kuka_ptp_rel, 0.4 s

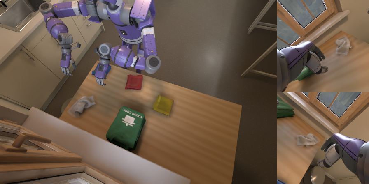R joints 120 66 -100 129 50 -64 68, 489 -194 1002, 9 1 -100, 99 11 9, 40, tips 15 19 124, 21 74 125, 4 74 125, -12 75 121. L joints 91 35 -68 127 36 -101 76, 479 57 1004, 9 0 -100, -100 1 -9, 30, tips 15 -24 124, 21 -69 125, 4 -69 125, -13 -70 122. Torso joints 441. Base. Camera 809 535 1816, -37 -24 -90, -40 91 -8

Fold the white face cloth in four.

R: GRIP(39.9)
L: GRIP(30.3)
SET_base({forward 5.5, left -25.0, turn_left -0.02})
